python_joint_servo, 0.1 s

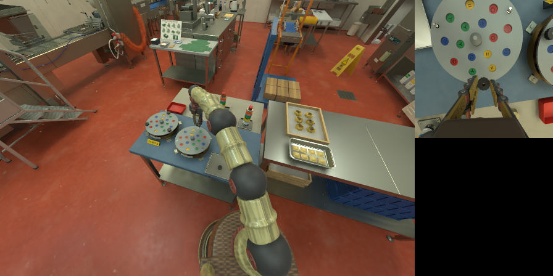R joints -18 56 12 43 0 68 -135, 809 248 987, 0 0 -100, 46 89 0, 30. Torso joints 280. Camera 57 193 1764, 61 -2 -79, -2 -100 0
arm.servo_j([-0.308, 0.978, 0.208, 0.754, -0.002, 1.193, -2.353])
arm.gripper.move(0.030)
torso.move(0.280)

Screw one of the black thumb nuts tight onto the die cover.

arm.servo_j([-0.308, 0.984, 0.223, 0.762, -0.006, 1.157, -2.351])
arm.gripper.move(0.020)
